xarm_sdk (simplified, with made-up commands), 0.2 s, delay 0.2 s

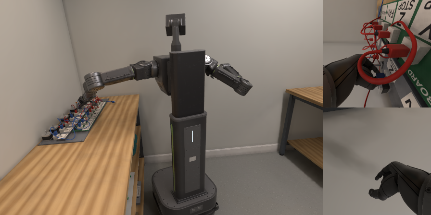R 343 -497 138, 52 -52 -68, 78 61 12, 17, tips 13 19 104, 13 60 105, 5 36 62, -8 34 55, -18 33 50. L 412 657 49, 21 68 -70, -98 16 -14, 4, tips 11 -28 104, 13 -52 106, 5 -38 53, -9 -36 47, -18 -35 43. Base. Camera -1099 488 526, 89 -29 -36, -33 -94 -6
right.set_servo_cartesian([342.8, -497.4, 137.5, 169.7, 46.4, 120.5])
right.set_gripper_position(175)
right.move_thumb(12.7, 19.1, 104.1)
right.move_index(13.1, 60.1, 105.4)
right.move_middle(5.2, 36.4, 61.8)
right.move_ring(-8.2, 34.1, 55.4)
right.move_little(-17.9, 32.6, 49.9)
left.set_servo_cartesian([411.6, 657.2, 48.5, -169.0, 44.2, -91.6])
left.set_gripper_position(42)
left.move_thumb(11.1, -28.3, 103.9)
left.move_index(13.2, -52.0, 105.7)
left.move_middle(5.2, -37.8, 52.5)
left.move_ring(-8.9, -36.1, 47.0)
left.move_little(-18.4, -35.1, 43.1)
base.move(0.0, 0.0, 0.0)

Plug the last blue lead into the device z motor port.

right.set_servo_cartesian([343.9, -495.7, 138.2, 169.8, 46.4, 120.5])
right.set_gripper_position(172)
right.move_thumb(12.7, 19.5, 104.1)
right.move_index(13.1, 59.9, 105.4)
right.move_middle(5.1, 36.5, 62.0)
right.move_ring(-8.2, 34.2, 55.4)
right.move_little(-17.4, 32.5, 49.3)
left.set_servo_cartesian([412.1, 658.6, 50.8, -169.3, 44.0, -91.7])
left.set_gripper_position(0)
left.move_thumb(22.5, -60.2, 87.2)
left.move_index(20.2, -17.4, 86.4)
left.move_middle(4.9, -38.0, 53.3)
left.move_ring(-9.1, -36.2, 46.7)
left.move_little(-18.0, -34.9, 43.8)
